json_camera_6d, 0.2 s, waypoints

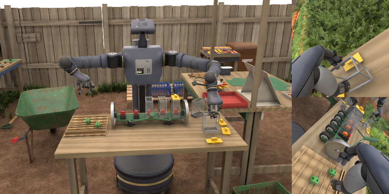R -381 -37 1722, 1 95 33, 100 -3 6, 42, tips 15 18 124, 24 75 125, 6 75 125, -10 40 66, -21 39 60. L 381 103 1583, 1 95 33, -9 -32 94, 38, tips 15 -19 124, 23 -72 126, 6 -72 125, -10 -41 58, -21 -41 52. Base. Camera 750, -1 -94 -33
{"right": {"position": [-0.381, -0.037, 1.722], "rotation": [-0.069, -0.325, 0.943, 0.998, -0.034, 0.061], "gripper": 0.042, "thumb": [0.015, 0.018, 0.124], "index": [0.024, 0.075, 0.125], "middle": [0.006, 0.075, 0.125], "ring": [-0.010, 0.040, 0.066], "little": [-0.021, 0.039, 0.060]}, "left": {"position": [0.381, 0.103, 1.583], "rotation": [-0.996, 0.044, -0.081, -0.091, -0.324, 0.942], "gripper": 0.038, "thumb": [0.015, -0.019, 0.124], "index": [0.023, -0.072, 0.126], "middle": [0.006, -0.072, 0.125], "ring": [-0.010, -0.041, 0.058], "little": [-0.021, -0.041, 0.052]}, "base": [0.000, 0.000, 0.000]}

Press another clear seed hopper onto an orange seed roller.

{"right": {"position": [-0.381, -0.037, 1.722], "rotation": [-0.069, -0.325, 0.943, 0.998, -0.034, 0.061], "gripper": 0.041, "thumb": [0.015, 0.018, 0.124], "index": [0.024, 0.075, 0.125], "middle": [0.006, 0.075, 0.125], "ring": [-0.010, 0.040, 0.066], "little": [-0.021, 0.039, 0.059]}, "left": {"position": [0.354, 0.065, 1.581], "rotation": [-1.000, 0.012, 0.009, 0.005, -0.326, 0.945], "gripper": 0.024, "thumb": [0.017, -0.046, 0.117], "index": [0.022, -0.058, 0.122], "middle": [0.005, -0.059, 0.121], "ring": [-0.010, -0.041, 0.057], "little": [-0.021, -0.042, 0.051]}, "base": [0.000, 0.000, 0.000]}
